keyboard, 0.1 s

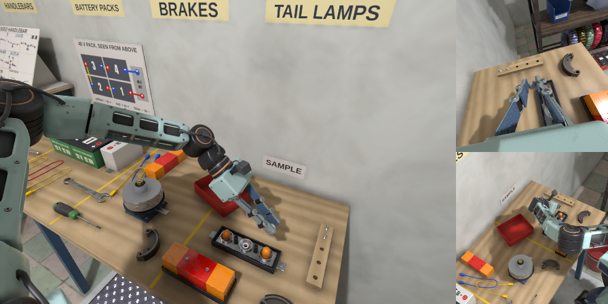R 105 495 421, 65 68 -34, -47 0 -88, 20. Camera 608, 0 55 84, 100 1 0

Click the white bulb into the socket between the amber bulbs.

> a16 f7 x20
